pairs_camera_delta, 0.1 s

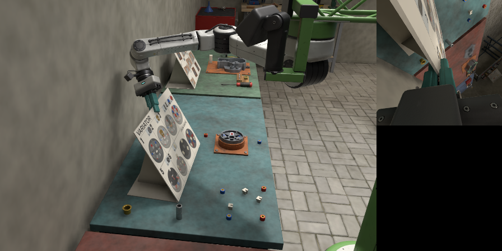R -128 -59 1311, 28 94 -18, 84 -34 -43, 7. Base. Camera 799, 1 -89 -46

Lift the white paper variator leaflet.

position x=-1 y=-8 z=+0 rotation rx=+0.7 ry=-1.1 rz=+2.2 grip=+32 | base forward=+0 left=+0 turn_left=+0.0
